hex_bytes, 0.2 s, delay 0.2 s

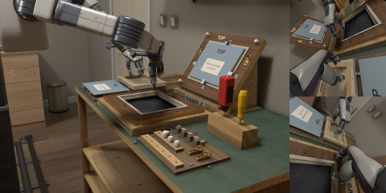R 44 390 1453, 8 100 5, -2 -4 100, 46, tips 15 16 124, 24 77 125, 6 78 125, -10 40 66, -21 39 60. L -55 392 1643, 10 99 2, -79 7 61, 47, tips 15 -16 125, 24 -78 125, 6 -78 125, -10 -40 66, -21 -39 59. Base. Camera 493, 0 30 95, 100 0 0

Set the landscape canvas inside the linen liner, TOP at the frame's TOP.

80080080080080080083980080080080080080080080080080080080080080080080080080080080080082B800800800800800800800800800800800800800800800800A8D7FF
